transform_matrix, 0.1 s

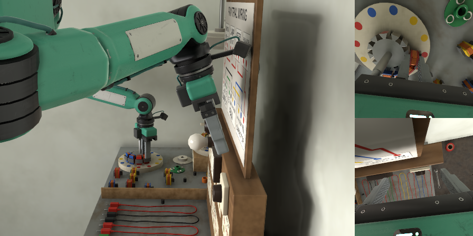R 573 -246 409, 35 0 -94, 0 -100 0, 110. L 364 487 61, 0 -1 -100, 50 -87 0, 17. Base. Camera 502 -928 653, -1 96 -30, 100 1 1
right matrix: 0.938 0.001 0.347 0.573 0.001 -1.000 0.001 -0.246 0.347 0.000 -0.938 0.409; gripper: 0.110
left matrix: 0.865 0.501 -0.004 0.364 0.501 -0.865 -0.007 0.487 -0.007 0.004 -1.000 0.061; gripper: 0.017
base: 0.000 0.000 0.000

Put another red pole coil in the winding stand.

right matrix: 0.938 0.001 0.347 0.573 0.001 -1.000 0.001 -0.246 0.347 -0.001 -0.938 0.409
left matrix: 0.865 0.501 -0.009 0.364 0.501 -0.865 0.001 0.487 -0.007 -0.005 -1.000 0.061; gripper: 0.032
